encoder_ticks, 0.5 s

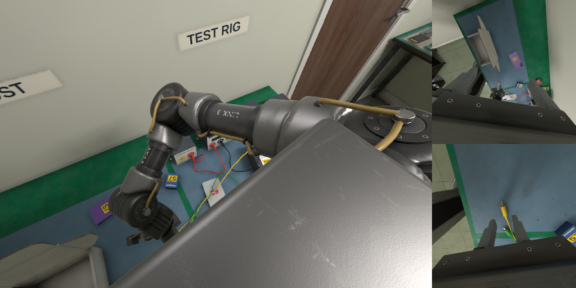R joints 70 -10 -120 105 -70 -26 113, 280 8 64, 0 -1 -100, 100 3 0, 34. L joints 137 35 -124 112 -72 33 -150, 480 281 481, 0 0 -100, 76 -65 0, 110. Torso joints 887. Base. Camera 105 -42 770, 43 -34 -84, -62 -79 0
2839,1939,685,3238,1253,1756,3334,34,3603,2442,639,3319,1228,2420,345,110,887,0,0,2048

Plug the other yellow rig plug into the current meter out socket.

2826,1941,678,3220,1265,1748,3316,29,3603,2441,639,3318,1228,2420,346,110,887,0,0,2048
